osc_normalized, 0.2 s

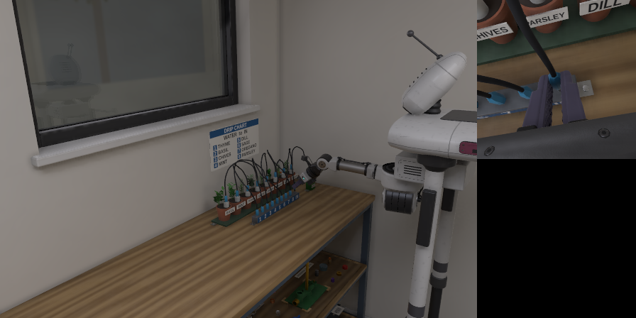R 856 -342 935, 71 -1 -70, 0 -100 1, 11. Base. Camera -129 1343 1660, 60 -75 -28, -78 -62 -3

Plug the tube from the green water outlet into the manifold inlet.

[0.004, 0.008, -0.045, 0.004, -0.014, 0.000, 1.00, 0.000, 0.000, 0.000]
